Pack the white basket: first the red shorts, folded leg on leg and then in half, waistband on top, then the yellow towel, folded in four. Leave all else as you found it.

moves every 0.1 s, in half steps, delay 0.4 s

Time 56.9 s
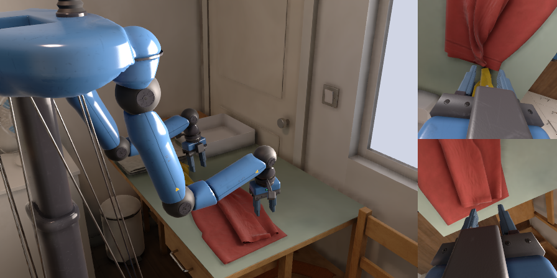C524 R548709551505599511595492531046e477666506 L488709633511599497421507439048e414663593

R502508501495494502500
L500502500
hold
hold
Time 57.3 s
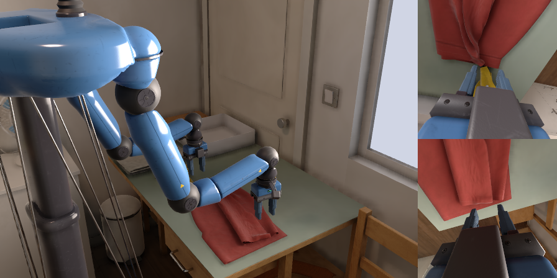C524 R549713552501600502591498541045e481665509 L486713634502600500415502447046e416662594

R499508502 L502508501
R499520502500502500500 L506516501500500500503
R500528500 L508524502
R502530501500504500500 L509528504500500500505
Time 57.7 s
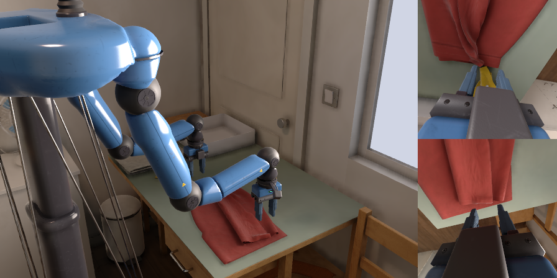C524 R549714552500600500590500543045e482664510 L486714634500600500414500449046e417662594

R502534501 L509532504
R501538503501504498500 L510532503500500500507
R499538502501504498500 L510534503
R500538500500504500500 L512532503
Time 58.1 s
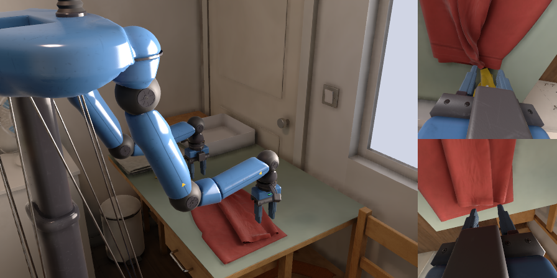C524 R549718552500600500590500543045e482664510 L487718634500600500414500449046e418661595

R500536500500504500500 L510532503
R500532500 L509528504501500498503
R499526502500502500500 L507524504
R501520503 L505520503
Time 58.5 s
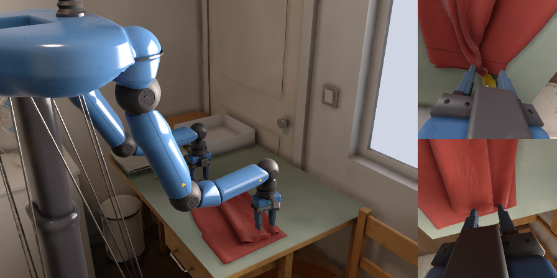C524 R549726553500600500592500540045e482664510 L489725635499600500414499449053e421660596

R500512500500502500500
hold
L500500500
hold
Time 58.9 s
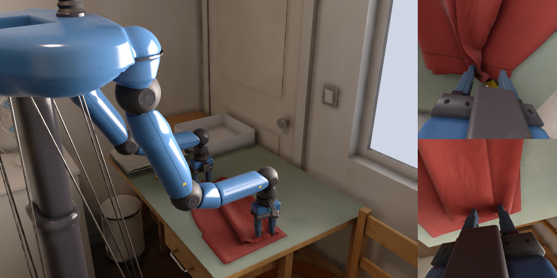C524 R549734553500600500593500538045e482664511 L492732636500600500414500449056e423659597

hold
hold
hold
R502500501
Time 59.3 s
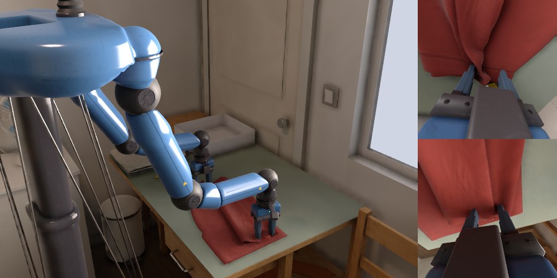C524 R549735553500600500593500537045e483664511 L492733636500600500414500449056e424658597

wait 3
R498500499500500500493 L500500500500500500492
R495500497500500500490 L500500500500500500484
R492500498500500500490
R494500499500500500490 L502498501500500500485
R495498497500500500490
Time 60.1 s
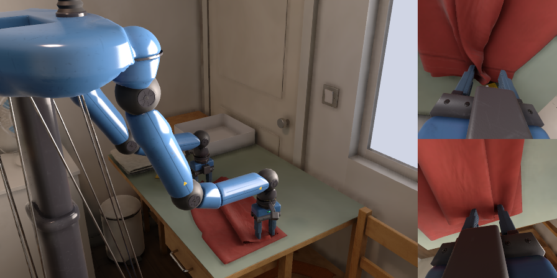C524 R550735553500600500593500537045e483664511 L492733636500600500414500449056e424658597

R495498497500500500490 L500500500500500500491
R495500497500500500490
R493500496 L500500500500500500493
R493500496500500500490
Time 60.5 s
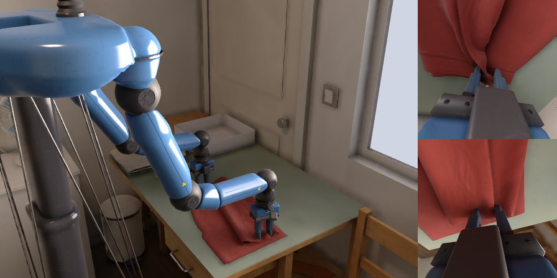C524 R548735553500600500593500537035e482664511 L492733636500600500414500449031e424658598

R493500496500500500490 L502498501500500500493
R494500499500500500492
R494500499500500500492 L500500500500500500495
R495500497500500500494
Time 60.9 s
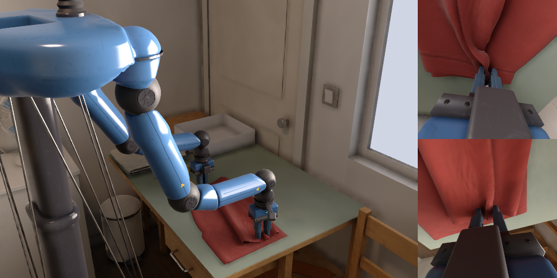C524 R547735552500600500593500537019e481665510 L492733636500600500414500449015e424658598

R495500497500500500494
R496498498500500500494
hold
hold
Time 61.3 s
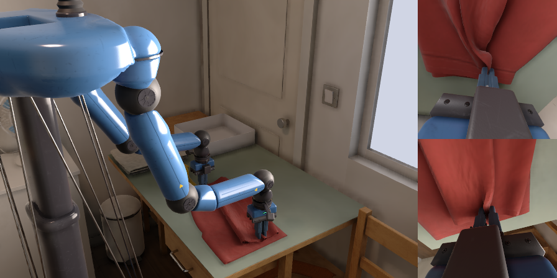C524 R546736552500600500593500537011e479665509 L492733636500600500414500449004e424658598

hold
hold
hold
hold
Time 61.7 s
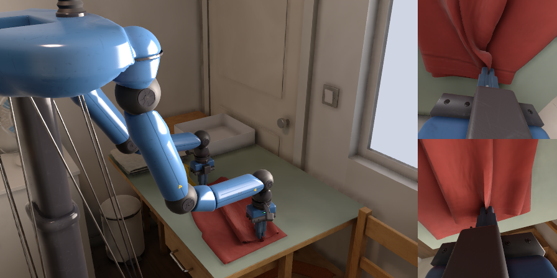C524 R545735551500600500593500537003e479665509 L492733636500600500414500449004e424658598

R497488496501500498500 L502490501501500498500
R495476493504498497500 L503482504
R495470488504498497500 L500478504502500496500
R495466488503498495500 L500474504503500495500
R493462488503498495500 L502474505504500495500
R495460488503498495500 L502474505504500495500
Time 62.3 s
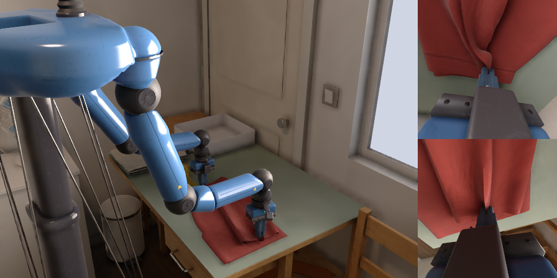C524 R545734551501600500593499537003e478666508 L493732637501600500414501449003e424658598

R495458488504498493500 L502474505504500493500
R495456488504496493500 L502472505504500493500
R493454488504496493500 L503474504506500492500
R495452488504496491500 L501474503506500492500
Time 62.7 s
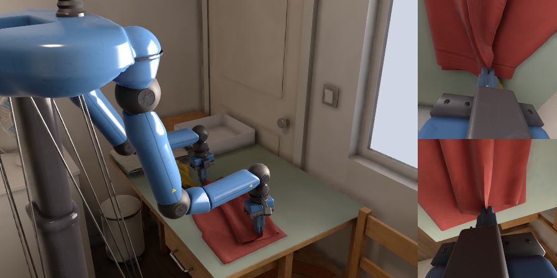C524 R544726548504600503592495538003e473667505 L493727638504600503414505449003e422659597

R495448487505494489500 L501476503505502489500
R498442490505494489500 L501476503505502489500
R497438492505494489500 L501476503508502488500
R499436493506492487500 L499478502508502488500
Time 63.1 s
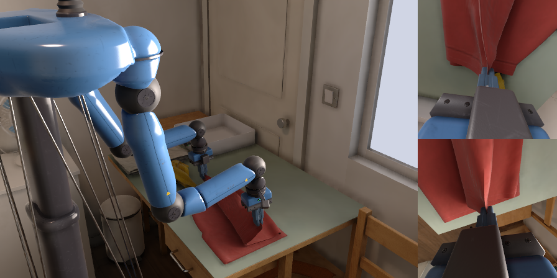C524 R542716546510599506591488541003e469668502 L494721639510599506415512449003e419661595

R499440493507492486500 L499480502508502488500
R499448493507492486500 L499482502509502486500
R498462490504494487500 L497486501509502486500
R497476488504494487500 L496492500510502489500
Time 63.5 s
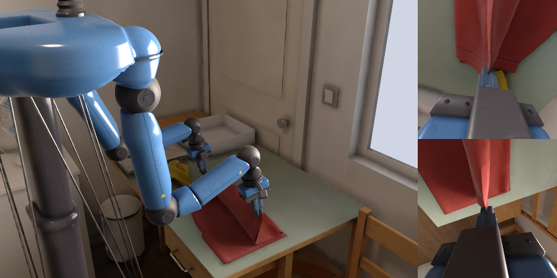C524 R542703544519598511587478544003e465669499 L494716639518598511415521451003e415663593

R494490486506496487500 L496496500510502489500
R487502485505498489500 L494500499508504488500
R481510484505498489500 L492504498507502490500
R476514481505498489500 L490508497506502492500
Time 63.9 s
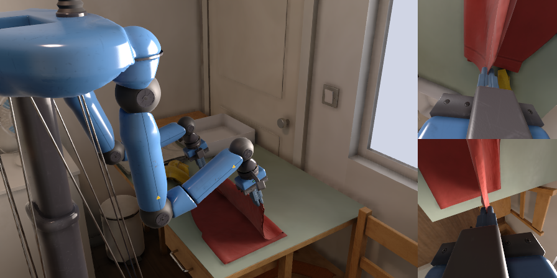C524 R541693542528595517582467548003e461669497 L493712640528595516417532454003e409665590

R471520482504498491500 L489510495506502492500
R471524482504498491500 L489510495509502491500
R469530481504500491500 L489512495508502493500
R469534481504500493500 L489514495505502494500
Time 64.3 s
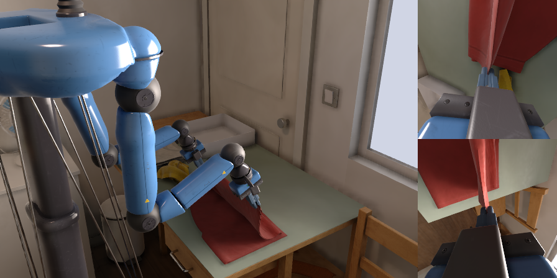C524 R538694539536591521577459548003e453669492 L492713639535591521419541458003e404667587

R470536483504498493500 L489514495505502494500
R470538483504500493500 L489516495505502494500
R472536484503500495500 L492514494504500495500
R478532487502500496500 L492514494504500497500
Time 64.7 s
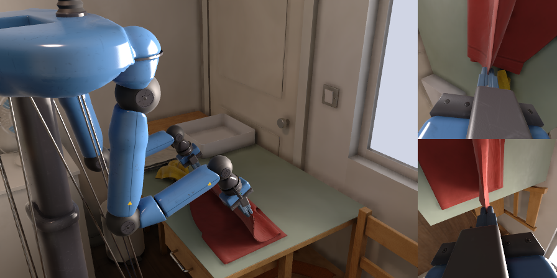C524 R531700535541588525574452547003e440667486 L490715638541588524421548461003e398668583

R486520491 L495508497
R495508496501500498500
hold
hold
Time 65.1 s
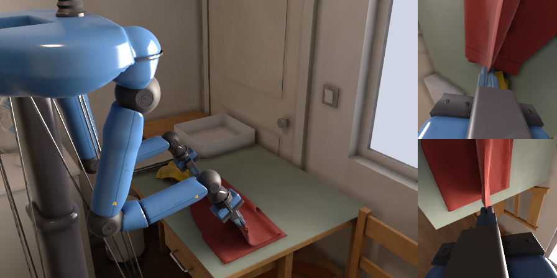C524 R525708532545585527571448547003e429664481 L488719636545585527423552464003e393669580

hold
hold
hold
hold
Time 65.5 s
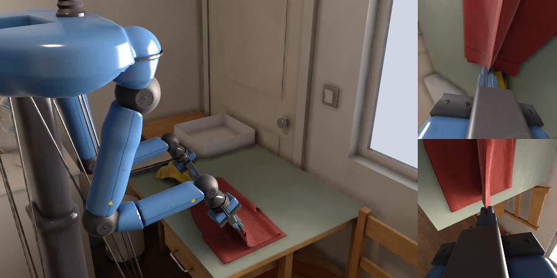C524 R524710531546585528571447546003e426662479 L487719636545585527423552464003e392669580

R500500500 L500500500501500498500
R496512498498500504500 L498506499
R492526494496500505500 L496514498501500498500
R488534492495500506500 L493520496502500496500
R485542490496500509500 L491524496
R483546489496500509500 L491526496504500497500
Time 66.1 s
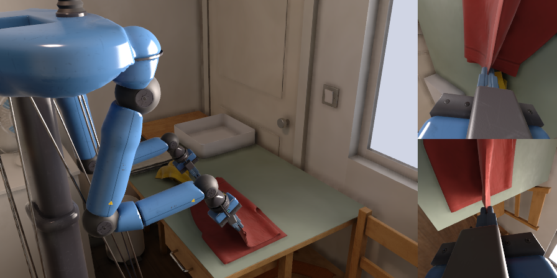C524 R524710531545585527571447546003e426662479 L488720636546585527423553464003e392669580

R483548489494500508500 L493526496504500495500
R483548489493500510500 L492526494503500495500
R486544489494500508500 L492524494502500496500
R487538489496500507500 L495520497502500496500
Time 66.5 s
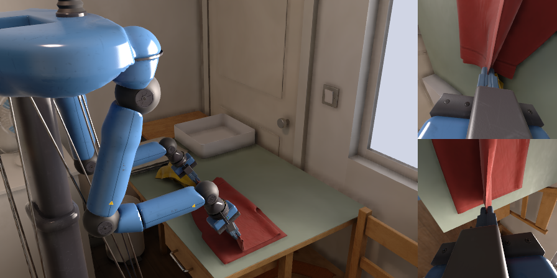C524 R521718529540588525574453548003e426663480 L486724635547584528424555465003e390669578

R488530492496500507500 L495516497
R493516496 L496508498
hold
hold
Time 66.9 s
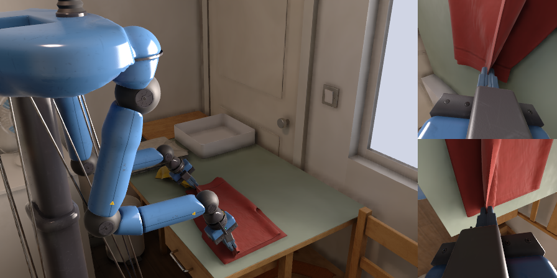C524 R518729527535592521577460550003e427663480 L484730634550582529426558466003e387669577

hold
R501500498500500500527 L500500500501500498527
hold
hold
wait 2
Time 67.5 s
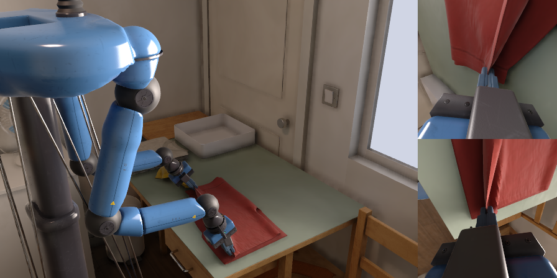C524 R517732527532593520578462550003e427663480 L484732634550581529426558466003e387669576

hold
hold
hold
R495494497496500503505 L495494497499500502505
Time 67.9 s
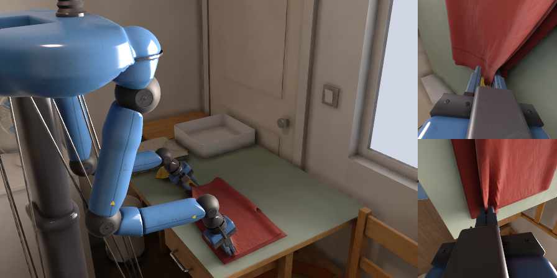C524 R517732526532593520578462550013e427663480 L484732634551581530426559466031e386669576

R485484490494500508500 L486484491497500505500
R481470489494500513508 L482472487496500509513
R480462490493502514500 L482460482494498513500
R487454496492504516506 L485454481489496513506
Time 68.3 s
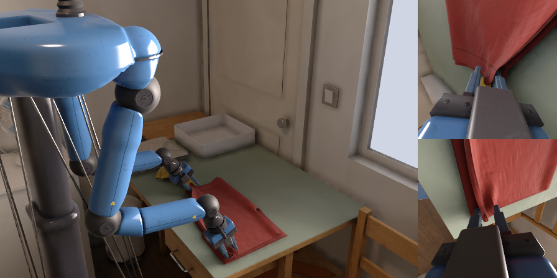C524 R517732526532593520578462550030e427663480 L484732634551581530426559466031e386669576

R495448502491510518500 L488448483486494515500
R501448507492514516500 L491450487486492515500
R501454512495514515500 L495454491487490514500
R499468511497512510500 L497466496490492511500
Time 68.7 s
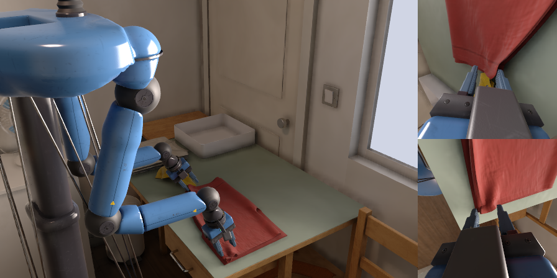C524 R513726524525596515581471551043e427663480 L480726631546585527423553464044e385669575

R500486504498506504500 L498484499495496506500
hold
hold
R500498500
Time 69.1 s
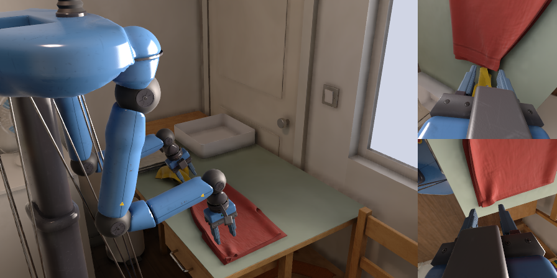C524 R512715525514599508588484545049e435666483 L478715628535591521421541455049e388669577

R503500508499496502500 L503500495498496499503
R510500520499488502500 L504500487495488497500
R514500531497480501503 L505500480493482496500
R515500534497476501500 L505500476493478496500
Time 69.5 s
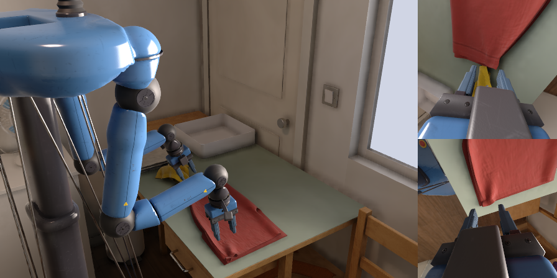C524 R512713526512599507589486543049e436666483 L478713628532593519420537452049e390669578

R514500536497476501504 L506500474493478496500
R515498538497474501500 L506500474491476496500
R516498541497472501505 L506500474491474496503
R517500544497472501500 L508500470491474496500
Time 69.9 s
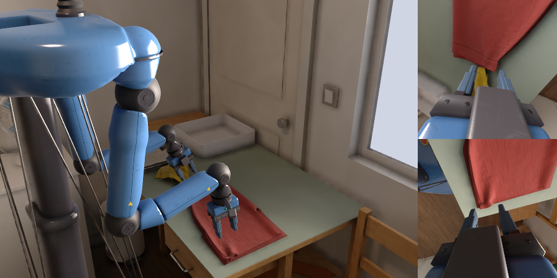C524 R514713530511599507585487551049e440667485 L479713625532593519425537445052e389669578

R516500545497470501506 L509498469489472495500
R517500546496470503500 L509498469489470495500
R517498548496470503500 L507500468491472496500
R518498549497468501500 L508500466489472495500
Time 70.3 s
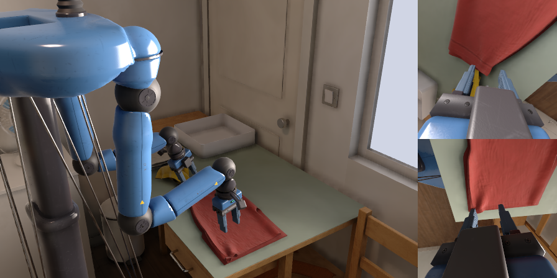C524 R518713538509599507574489567049e449669489 L480713619531593519438535430055e389669577

R518500549497468501503 L510500467490470493504
R517500551497466501500 L510500467490470493500
R517498551497468501500 L510500467489470495505
R516498550497468501500 L510500465489470495500
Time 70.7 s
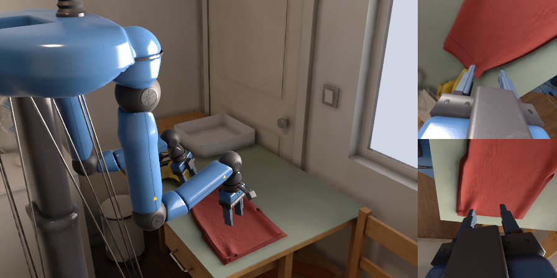C524 R521713549506600505556492582055e458669495 L482713612530593519456531416055e388669577

R516500550497468501500 L512498466489470495500
R516500550497468501500 L511498468489472495500
R517498548497470501503 L511500468489472495500
R517498548497470501500 L511500468491474496500
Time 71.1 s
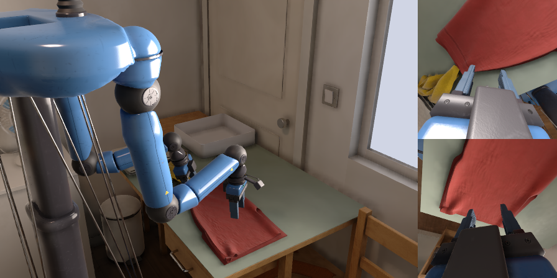C524 R526713560504600504534495594058e466668504 L484713605530593519478526406060e389669577

R515498547497470501500 L510500469491474496503
R514500545499472502500 L512500470491476496500
R514500545499474502500 L512500470491478496500
R513498542499476502500 L513498473493478496500
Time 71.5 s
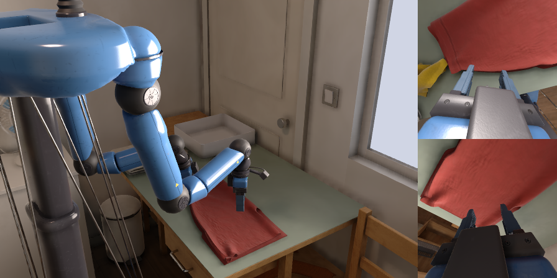C524 R529713571502600502510498599058e473666512 L486713597530594518501519402060e390669577

R511498541500476500500 L512500475493480496500
R512500539500476500500 L511500477493482496500
R510502538499478502500 L511504477493482496500
R510508538500478500500 L514510476495482496500
